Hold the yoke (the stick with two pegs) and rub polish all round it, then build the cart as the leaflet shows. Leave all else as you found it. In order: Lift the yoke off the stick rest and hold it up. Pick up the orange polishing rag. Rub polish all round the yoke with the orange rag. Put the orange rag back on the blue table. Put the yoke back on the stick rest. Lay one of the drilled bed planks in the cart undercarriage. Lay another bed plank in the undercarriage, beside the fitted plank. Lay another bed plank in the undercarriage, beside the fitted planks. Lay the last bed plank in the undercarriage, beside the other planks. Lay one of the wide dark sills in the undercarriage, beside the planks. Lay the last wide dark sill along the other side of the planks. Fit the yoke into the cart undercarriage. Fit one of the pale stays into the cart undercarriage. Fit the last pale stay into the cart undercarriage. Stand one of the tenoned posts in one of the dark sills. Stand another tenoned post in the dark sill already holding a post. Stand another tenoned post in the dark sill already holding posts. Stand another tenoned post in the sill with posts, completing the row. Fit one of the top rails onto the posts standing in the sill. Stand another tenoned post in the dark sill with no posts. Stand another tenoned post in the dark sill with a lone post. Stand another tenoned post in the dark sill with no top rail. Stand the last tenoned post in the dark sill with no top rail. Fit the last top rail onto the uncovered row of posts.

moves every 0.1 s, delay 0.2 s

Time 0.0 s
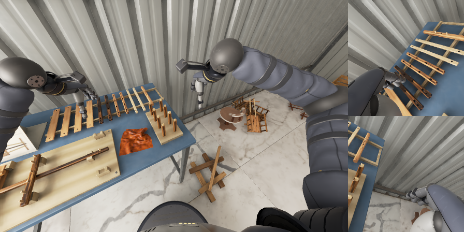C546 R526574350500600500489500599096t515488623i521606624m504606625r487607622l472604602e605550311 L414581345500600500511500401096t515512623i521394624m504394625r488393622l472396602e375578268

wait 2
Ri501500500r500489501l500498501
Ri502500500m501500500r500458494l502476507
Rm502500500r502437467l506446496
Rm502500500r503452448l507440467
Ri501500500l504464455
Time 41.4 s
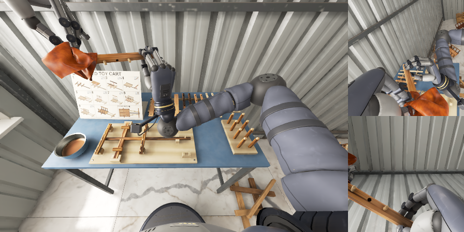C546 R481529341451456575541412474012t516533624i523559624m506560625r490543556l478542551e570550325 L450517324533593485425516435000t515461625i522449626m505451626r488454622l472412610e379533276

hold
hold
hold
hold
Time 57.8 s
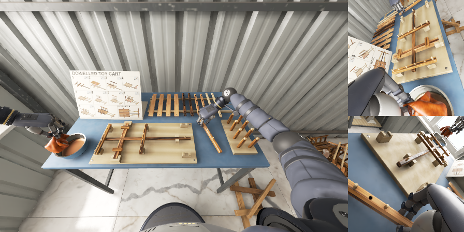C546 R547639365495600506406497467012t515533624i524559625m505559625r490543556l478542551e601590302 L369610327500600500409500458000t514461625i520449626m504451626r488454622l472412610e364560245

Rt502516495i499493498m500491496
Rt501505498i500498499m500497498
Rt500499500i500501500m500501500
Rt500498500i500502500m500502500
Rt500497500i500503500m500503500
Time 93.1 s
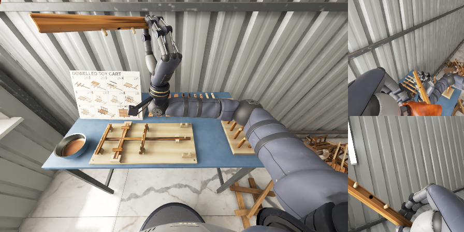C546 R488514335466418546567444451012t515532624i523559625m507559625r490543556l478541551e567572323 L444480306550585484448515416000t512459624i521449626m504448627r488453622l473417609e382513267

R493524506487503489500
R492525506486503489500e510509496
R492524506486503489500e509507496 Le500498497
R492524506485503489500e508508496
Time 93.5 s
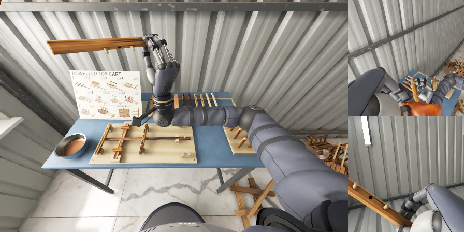C546 R483526339455439565552423463012t515532624i523559625m507559625r490543556l478541551e571577321 L444479306550585484448515416000t512459624i521449626m504448627r488453622l473417609e382513267

R493523506485503489500
R493522506485503489500
R494521506485503490500
R496520507484503491500
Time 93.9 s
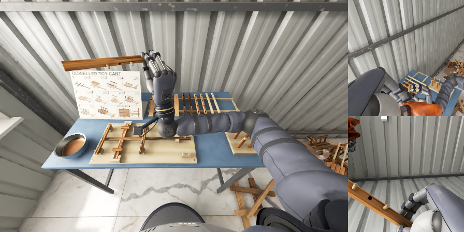C546 R480536342451460577539411478012t515532624i523559625m507559625r490543556l478541551e574580319 L444479306550585484448515416000t512459624i521449626m504448627r488453622l473417609e382513266

R502520509484504493500e505505497
R518516515485506498500e513505495
R534513522486509503500e519506492
R541511524486510506500e520506491
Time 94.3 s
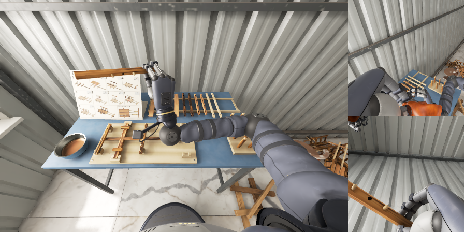C546 R485546348455485588530405500012t515532624i523559625m507559625r490543556l478541551e578583317 L444479306550585484448515416000t512459624i521449626m504448627r488453622l473417609e382513266

R540510523486511506500e518505491 L503502501
R537510522486511506500e515505492 L511514504500501501500
R536511522486511506500e513504493 L520527508501502502500
R535512522485511506500e512504493 L527535511502502503500
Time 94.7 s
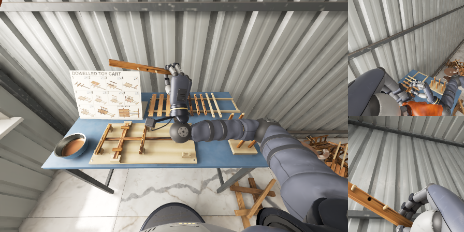C546 R502551358470502595540409514012t515532624i523559625m507559625r490543556l478541551e586585314 L447484308549586484447515416000t512459624i521449626m504448627r488453622l473417609e381514267

R535511521485511506500e510502494 L531538512502502504500
R535511520486511506500e509501495 L532540511502503504500
R533511519486511506500e508501496 L532540511502503504500
R532511519486511506500e507500497 L531539512502503504500
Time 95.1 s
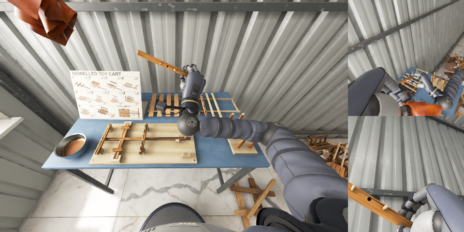C546 R516557366483519597550417525012t515532624i523559625m507559625r490543556l478541551e591587311 L459499312544588484443514419000t512459624i521449626m504448627r488453622l473417609e380520270

R532512519486511506500e507500497 L531539511502503504500
R533513519486511506500e506500497 L532540511502503504500
R533513519485510505500e506499497 L533540511503503504500
R532514518485510505500e505499498 L532539511503503504500
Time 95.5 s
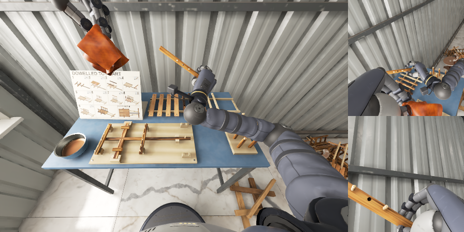C546 R533564376497540591563430533012t515532624i523559625m507559625r490543556l478541551e594586309 L474518318537592485438512422000t512459624i521449626m504448627r488453622l473417609e382523276

R531514518486511506500e503499499 L532539511503503504500
R531515518486511506500e502497500 L532540511502503504500
R529514516487510505500 L530537510502503504500
R518508509492506503500 L519522506
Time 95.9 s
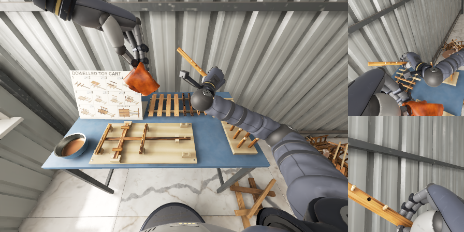C546 R547571383506559580574443536012t515532624i523559625m507559625r490543556l478541551e596586308 L488536322530595487434511426000t512459624i521449626m504448627r488453622l473417609e387526284

R506502503 L506507501
L499500498501500500500
hold
Rt502521492i500493497m498488494
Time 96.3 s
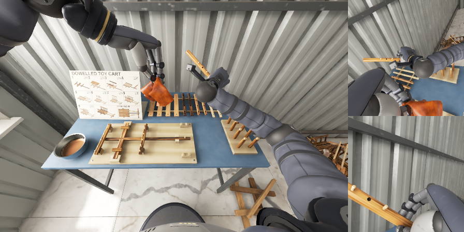C546 R550572385508563577576446536012t515532624i523559625m507559625r490543556l478541551e596586308 L491540323528595488433511427000t512459624i521449626m504448627r488453622l473417609e390527287

hold
R501501501 L501500501
hold
hold
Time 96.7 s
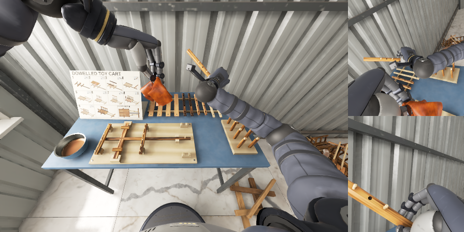C546 R550573385508563577576446536012t515533624i524559625m506559625r490543556l478541551e596586308 L491540324528595488433511427000t512459624i521449626m504448627r488453622l473417609e390526287

hold
R501500500
hold
R504502502498502501500 L504505502
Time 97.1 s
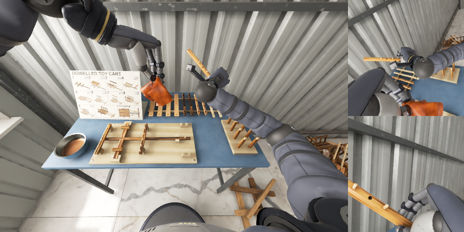C546 R551573385508563577576446536012t515533624i524559625m506559625r490543556l478541551e596586308 L491540324528595488433511427000t512459624i521449626m504448627r488453622l473417609e390527287

R515509508493506503500 L516520506501502502500
R526515515488509505500 L528534509502503504500
R532520518486510506500 L534539511502503505500e524502521
R533521517486510506500 L535540511503504505500
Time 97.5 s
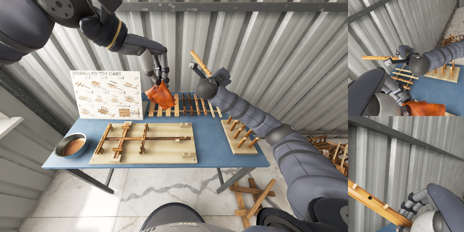C546 R557577388511571570581453535012t515533624i524559625m506559625r490543556l478541551e596586309 L498548326525596489431510429000t512459624i521449626m504448627r488453622l473417609e395528292

R531521515486510506500 L533539510503504505500
R529521514486511506500e496495505 L532539509503503504500
R529523514486511506500 L532539510503503504500
R530526514486510506500 L533540510503503504500
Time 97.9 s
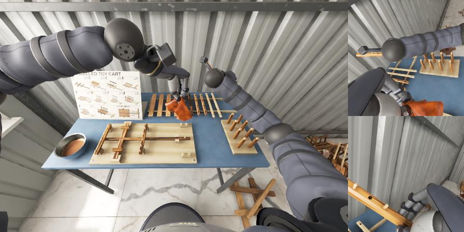C546 R571587395513585551590468530012t515533624i524559625m505559625r490543556l478541551e595585310 L512565331517598491426507433000t512459624i521449626m504448627r488453622l473417609e407531301

R529529513486510506500 L534539510503503504500e535510517
R528531510486510505500 L534539509503503504500e536510515
R526533508486510505500 L533539508503503504500e536513513
R524536506486511506500 L533539508502503504500e539517512
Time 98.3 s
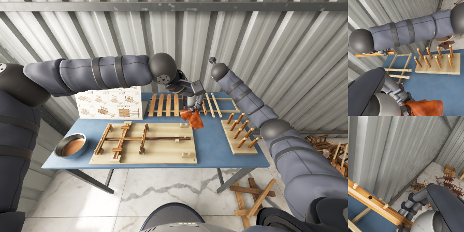C546 R583600399511595529596482521012t515533624i524559625m505559625r490543556l478541551e591583312 L526583335510599494423504437000t512459624i521449626m504448627r488453622l473417609e423536309

R521540503486511506500 L534539509502503504500e538517509
R518544499486510505500 L534538508503503503500
R514545495487509505500 L534537507503502503500e538528505
R510542493490508504500 L533534506503502503500
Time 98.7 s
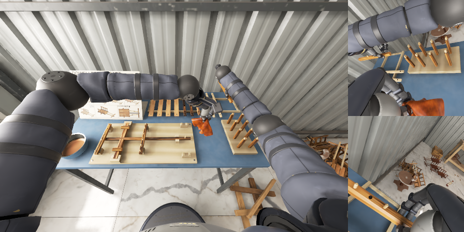C546 R593620399504600503600496506012t515533624i524559625m505559625r490543556l478541551e583581316 L543602339503600497419501441000t512459624i521449626m503448627r488453622l473417609e440543313

R505536495494505502500 L527528504502502502500
R502526498497502501500 L519519502501501501500e521543498
R500517499499501500500 L509509501501500501500e510537498
R499511500
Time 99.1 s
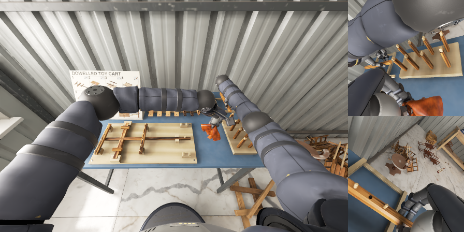C546 R595634397500600495600500500012t515533624i524559625m505559625r490543556l478541551e575581319 L553612340500600499418499443000t512459624i521449626m503448627r488453622l473417609e453557313

hold
R501501499t500514495i499495498m500493497
Rt500503499i500499499m500498499
Rt500499500i500501500m500501500
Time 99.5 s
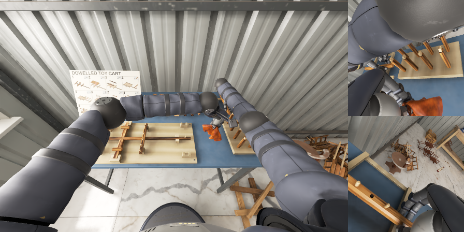C546 R595636397501600495600499500012t515532624i524559625m506559625r490543556l478541551e574581319 L554612341500600500418499443000t512459624i521449626m503448627r488453622l473417609e454560313

Rt500498500i500502500m500502500
Rt500497500i500504500m500503500
Rt500495500i500506500m500506500r500499501l500500501
Ri500505501m500506500r500498504
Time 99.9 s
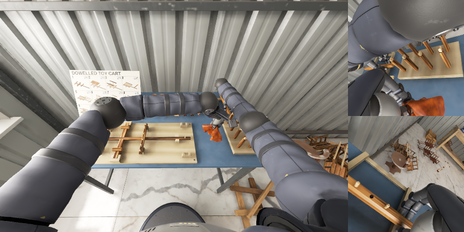C546 R595637397501600495600499500019t515529624i524563624m506562625r490543556l478541551e574581319 L553613341500600500418499443000t512459624i521449626m503448627r488453622l473417609e454560313

Rt500498500r500499503l500498505
R500498500r500499506l500499503
R499492500r500499505l501497504
R500486500i499501500m501500500r500500504l501499503
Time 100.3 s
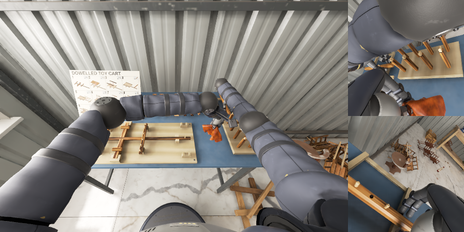C546 R595636397501600495600499500027t515526624i524567625m506567625r490541560l478540555e574581319 L553613341500600500418499443000t512459624i521449626m503448627r488453622l473417609e454560313

R500485500r500500502
R500488499r500500502l500500502
hold
Rl500500501
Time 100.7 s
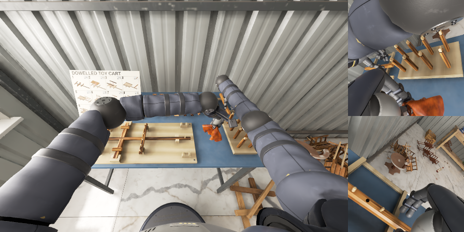C546 R595631397501600495600499500027t515526624i523568625m507567625r490541565l479539558e576580319 L553613341500600500418499443000t512459624i521449626m503448627r488453622l473417609e454560313

R500500500
hold
hold
hold
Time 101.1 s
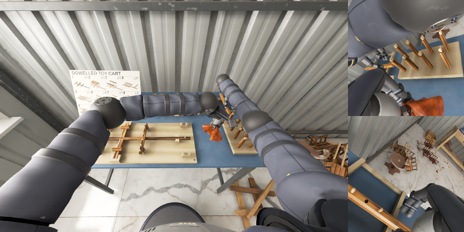C546 R595630397501600495600499500027t515526624i523568625m507567625r490541566l478539559e576580319 L553613341500600500418499443000t512459624i521449626m503448627r488453622l473417609e454560313

R499500499 L500500499
L499500499
R499499499 L499500499
hold
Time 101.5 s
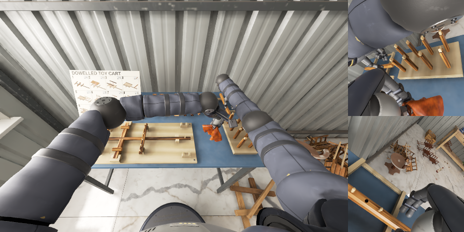C546 R595630397501600494600499500027t515526624i523568625m507567625r490541566l478539559e577580319 L553613340500600500418499443000t512459624i521449626m503448627r488453622l473417609e454560313

hold
hold
hold
R500500500
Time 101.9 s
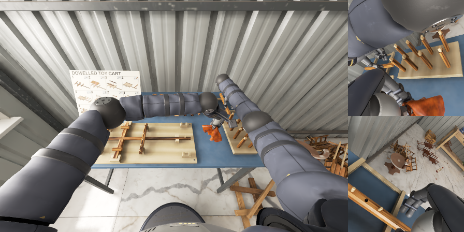C546 R595630397501600495600499500027t515526624i523568625m507567625r490541566l478539559e577580319 L553613340500600500418499443000t512459624i521449626m503448627r488453622l473417609e454560313

hold
hold
hold
hold
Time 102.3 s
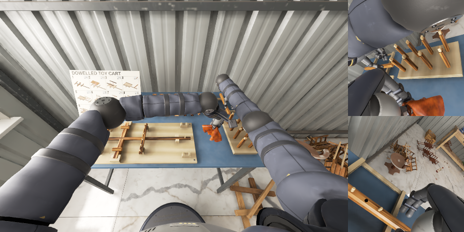C546 R595630397501600495600499500027t515526624i523568625m507567625r490541566l478539559e577580319 L553613340500600500418499443000t512459624i521449626m503448627r488453622l473417609e454560313

hold
hold
hold
hold
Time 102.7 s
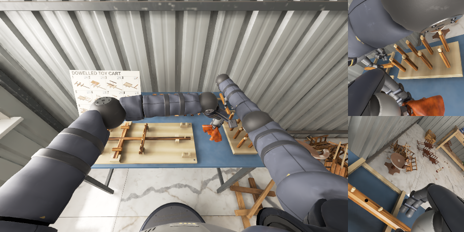C546 R595630397501600495600499500027t515526624i523568625m507567625r490541566l478539559e577580319 L553613340500600500418499443000t512459624i521449626m503448627r488453622l473417609e454560313

hold
hold
hold
L500511500
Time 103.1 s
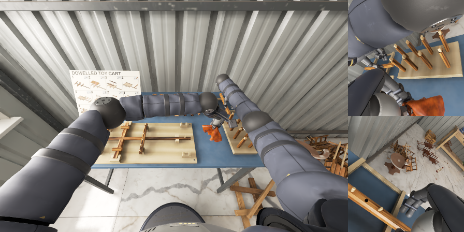C546 R595630397501600495600499500027t515526624i523568625m507567625r490541566l478539559e577580319 L553613340500600500418499443000t512459624i521449626m503448627r488453622l473417609e454560313

L500523500
L500527499e499523496
L500527500e501526495
L499528500e502524495
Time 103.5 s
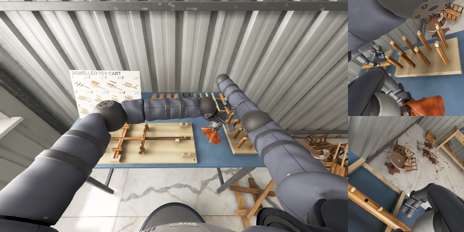C546 R595630397501600495600499500027t515526624i523568625m507567625r490541566l478539559e577580319 L553621340500600500418499443000t512459624i521449626m503448627r488453622l473417609e454566312

L500527499e502524494
L500524499e501525493
L500520500e502519494
L499517500
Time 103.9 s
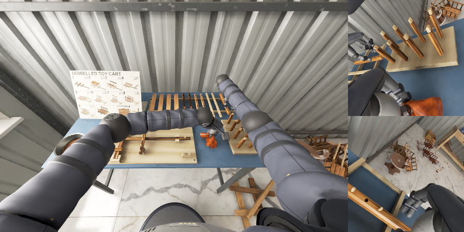C546 R595631397501600495600499500027t515526624i523568625m507567625r490541566l478539559e577580319 L553633340500600499418499443000t512459624i521449626m503448627r488453622l473417609e455577309

L499514500t506472487i498519491m501511494r500499500l500501500
L500509500t505483493i499510496m501504497r499493501l500502500
Lt503504499i500491500m501488499r499482501l500504500
Lt503520501i500479500m501482500r499475500l500505500
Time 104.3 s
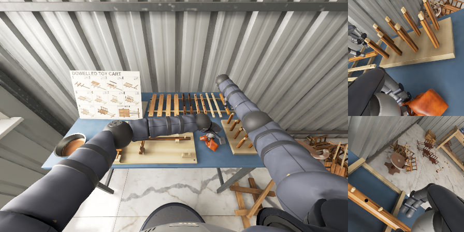C546 R595631397501600495600499500027t515526624i523568625m507567625r490541566l478539559e577580319 L553639340500600500418499443000t512459624i522448626m503447627r487449622l473419609e455581308

Lt503523501i499479500m500478500r499482499l500502500
Li499484499m500488499r500493499l500502500
Lt500507500i500494499m500495499r501495499
Lt500501500
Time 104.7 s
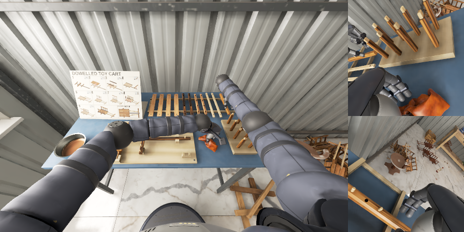C546 R595631397501600495600499500027t515526624i523568625m507567625r490541566l478539559e577580319 L553639340500600500418499443038t516479625i521427626m504426626r486428622l472422609e455581308

Lr501497500
hold
R500499500500499500500
R499493499500494500500
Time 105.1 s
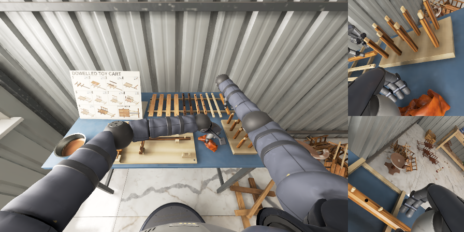C546 R595631397501600495600499500027t515526624i523568625m507567625r490541566l478539559e577580319 L553639340500600500418499443040t515481625i521425625m504426625r488425622l472423609e455581308

R498486497500488500500
R496484495501484501500 L500500499
R495485494501482501500
R494486493500482501500e526505487
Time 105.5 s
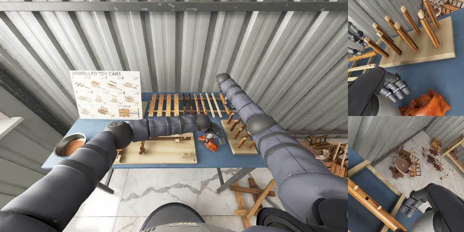C546 R594626396501600495599500516027t515526624i523568625m507567625r490541566l478539559e584584315 L553639340500600500418499443040t515481625i521425625m504426625r488425622l472423609e455581308

R493487493500482500500e524502488 L499498500
R492489492500482500500 L500486500
R492490492500481501500 L500472500
R492490492500481501500 L498464500
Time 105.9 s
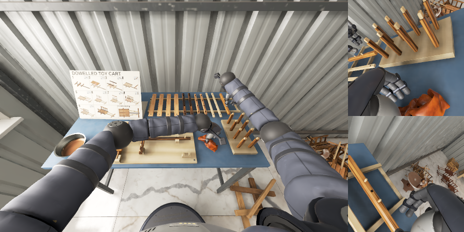C546 R591620393502600496591500542027t515526624i523568625m507567625r490541566l478539559e595586309 L553636340500600500418499443040t515481625i521425625m504426625r488425622l472423609e455580308

R491491491500482501500 L495461501
R491491491500482501500 L485458505500500498500e482479507
R491492492500482501500 L474457508500500496500e470473508
R491492492500482501500 L465460510499500495500e461477505
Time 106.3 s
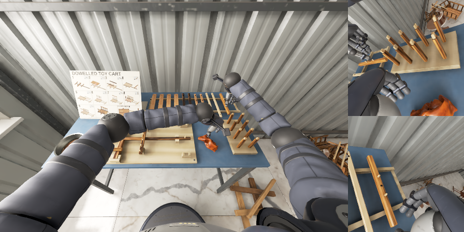C546 R587617389502600497575500566027t515526624i523568625m507567625r490541566l478539559e602587303 L550619341501600500418501443040t515481625i521425625m504426625r488425622l472423609e450572311

R491493491500482501500 L460465510499500493500e455487500
R491493491500481501500 L456469511499500492500
R491494491500481501500 L454471512499499492500
R491494491500482500500 L452474511499499492500
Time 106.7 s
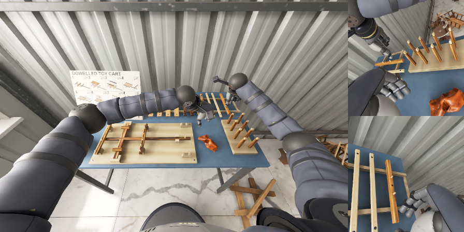C546 R583613386502600498554501584027t515526624i523568625m507567625r490541566l478539559e609586298 L534603346511599500418509443040t515481625i521425625m504426625r488425622l472423609e431565312

R491494491500482500500 L451477511499500491500
R491494491500482501500 L450479511499500491500
R491494491500482501500 L450481510499499491500
R491494491500482501500 L449482509499499491500e459504476
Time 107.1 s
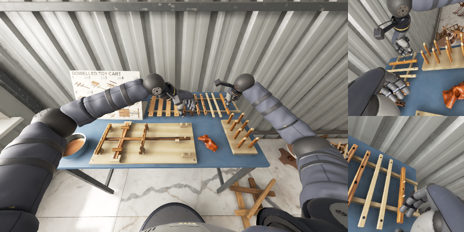C546 R580611382502600498528501596027t515526624i523568625m507567625r490541566l478539559e614585294 L513593351524597499421519442040t515481625i521425625m504426625r488425622l472423609e411566305

R491495490500482501500 L448484508499500491500e461503474
R491495490500481501500 L447486508499500490500
R491495490500481501500 L446488507499499490500
R490495490500482501500 L446491506499499490500
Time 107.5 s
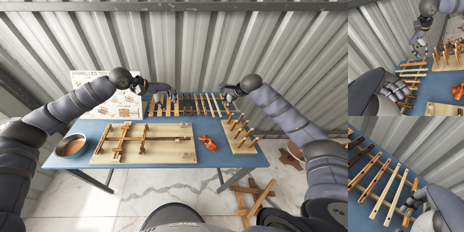C546 R575608377502600499497501600027t515526624i523568625m507567625r490541566l478539559e618584290 L488584355540592498426531441040t515481625i521425625m504426625r488425622l472423609e394569294

R490496490500482501500 L446494504499500491500
R490496490500482501500 L445497501499500491500
R490495490500482501500 L445500499500499491500e479509470
R490495489500482501500e505494497 L446506495500499491500e481509469
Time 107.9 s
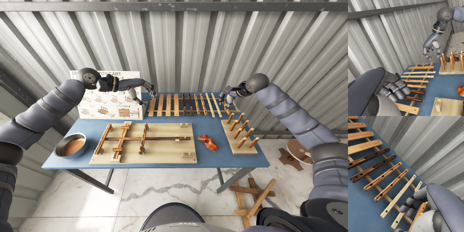C546 R571607373501600500473501596027t515526624i523568625m507567625r490541566l478539559e621582287 L467582356551586498431540440040t515481625i521425625m504426625r488425622l472423609e383574282

R489496489500482500500 L448512491499500491500e483510467
R489496489500482500500 L453520485499500491500
R489497489500482501500 L459527479499500491500
R490498489500485501500 L469534474499500492500
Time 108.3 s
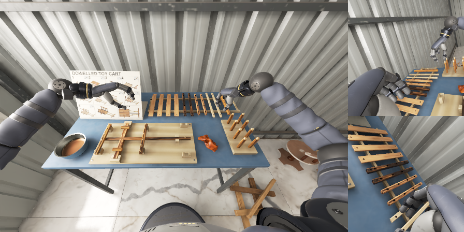C546 R566605368501600500445500583027t515526624i523568625m507567625r490541566l478539559e622580286 L443588351564577499439550439040t515481625i521425625m504426625r488425622l472423609e375578267

R491499490500489501500 L478536472499499493500
R495499494 L487532474499500494500
L493525480500500496500
L498514490500500498500
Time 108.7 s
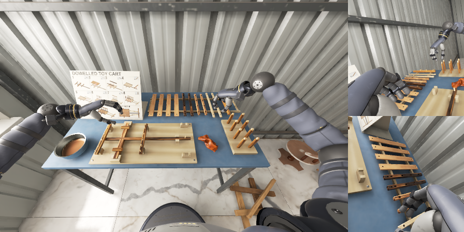C546 R562604365500600501434500575027t515526624i523568625m507567625r490541566l478539559e622580286 L434602340572570498444555438040t515481625i521425625m504426625r488425622l472423609e371584252

R500500501 L500504497
hold
L500500500
B500500501
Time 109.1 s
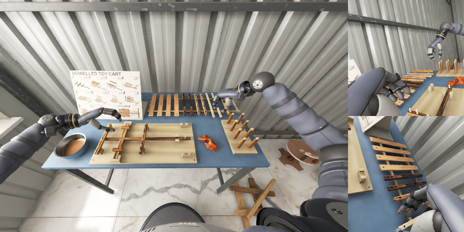C546 R562604365500600500434500575027t515526624i523568625m507567625r490541566l478539559e622580286 L434604338572569499445556438040t515481625i521425625m504426625r488425622l472423609e371585249

B501500507
B503500518
L499500500 B505500532
R498500501 L498501500 B507500545
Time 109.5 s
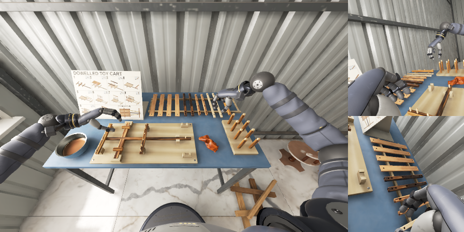C546 R562604365500600500434499575027t515526624i523568625m507567625r490541566l478539559e622580286 L434604339572569499445556438040t515481625i521425625m504426625r488425622l472423609e371585250

R497500501500499500500 B508500556
L498500499 B509501564
B511501569
B512501572
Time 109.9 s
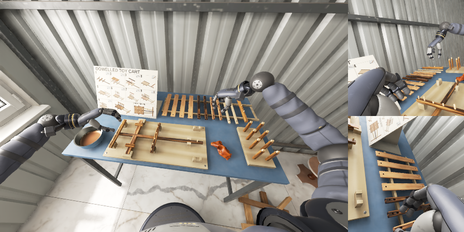C546 R562604365499600500434499575027t515526624i523568625m507567625r490541566l478539559e624581282 L434604338572569498445556438040t515481625i521425625m504426625r488425622l472423609e372585252

B511501574
B511501574
B511501570
B510501563
